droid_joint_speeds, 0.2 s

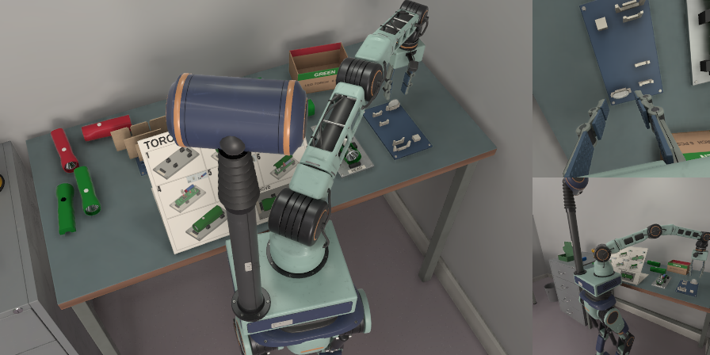R joints 38 65 -9 38 9 78 -54, 553 -446 90, 0 1 -100, -18 98 1, 50. Torso joints 404. Base. Camera -670 190 1355, 61 -11 -79, -21 -98 -3

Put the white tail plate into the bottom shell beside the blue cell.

[0.00, -0.06, 0.01, 0.13, 0.01, -0.11, -0.02, 0.66, 0.000, 0.000, 0.000, 0.00]
